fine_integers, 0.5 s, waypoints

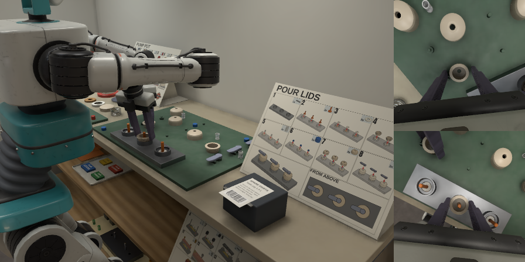R 363 13 62, 23 9 -97, 33 -94 -1, 52. L 482 167 34, 0 0 -100, -35 -94 0, 68. Base. Camera -210 -927 528, 61 70 -39, 75 -66 -1
36330,1278,6234,-30275,-5187,-3760,5161,48165,16664,3396,-30897,5637,-2,6795,0,0,0

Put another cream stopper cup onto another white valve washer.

36314,1287,6134,-30323,-5219,-3846,6761,48151,16688,3415,-30896,5636,0,4595,8,-2,-1
